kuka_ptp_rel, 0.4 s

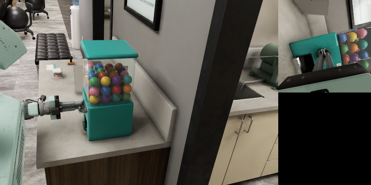R joints -17 33 9 -11 -93 -30 -144, 753 -281 135, 0 -100 0, 0 0 100, 12. Torso joints 154. Base. Camera -365 -168 810, 83 -32 -47, -32 -94 8

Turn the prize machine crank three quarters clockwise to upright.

PTP_REL {A1 -4.99, A2 -0.71, A3 3.55, A4 1.32, A5 -1.34, A6 0.61, A7 8.60}
GRIP(0.0)
